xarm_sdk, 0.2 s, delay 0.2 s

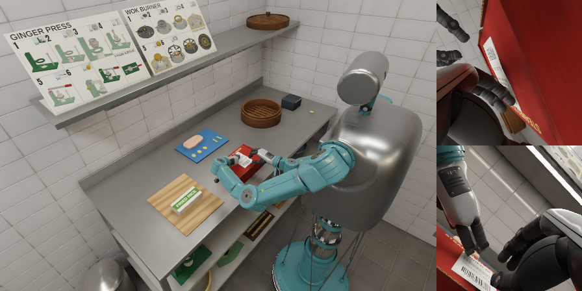R 456 39 122, 74 0 -67, 67 0 74, 14, tips 15 32 125, 21 61 125, 4 61 125. L 581 103 100, 78 -43 -46, 53 84 12, 56, tips 15 -11 125, 21 -82 125, 4 -82 125. Base. Camera -116 874 1027, 55 -56 -62, -74 -67 -6
right.set_servo_cartesian([455.5, 39.4, 122.5, 132.2, 0.0, 89.7])
right.set_gripper_position(127)
right.move_thumb(15.4, 31.9, 124.6)
right.move_index(21.0, 61.5, 125.4)
right.move_middle(4.1, 61.1, 125.2)
left.set_servo_cartesian([580.9, 103.3, 100.0, 165.3, 61.9, 134.5])
left.set_gripper_position(492)
left.move_thumb(15.0, -11.4, 124.5)
left.move_index(21.4, -81.6, 125.1)
left.move_middle(4.0, -82.3, 125.2)
base.move(0.0, 0.0, 0.0)

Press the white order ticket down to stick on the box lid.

right.set_servo_cartesian([538.0, 40.3, 120.0, 138.2, 0.0, 89.1])
right.set_gripper_position(128)
right.move_thumb(15.1, 31.6, 124.7)
right.move_index(20.7, 61.7, 125.1)
right.move_middle(4.0, 60.6, 124.8)
left.set_servo_cartesian([579.7, 104.3, 91.3, 163.9, 60.9, 133.1])
left.set_gripper_position(521)
left.move_thumb(14.6, -12.0, 124.6)
left.move_index(26.4, -87.7, 126.1)
left.move_middle(4.1, -81.7, 125.2)
